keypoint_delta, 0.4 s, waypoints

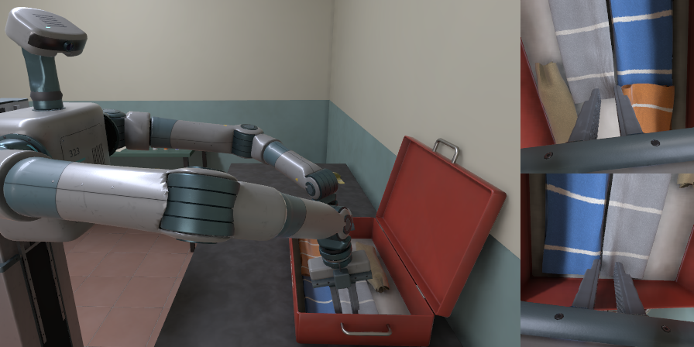R 201 585 682, 22 98 2, 98 -22 -5, 23. L 216 580 888, 22 98 -4, -97 22 5, 23. Base. Camera 625, 0 31 95, 100 1 0

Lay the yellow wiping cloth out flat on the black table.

R501469500480500500481507500 L496470500477501501487506501 B500500500
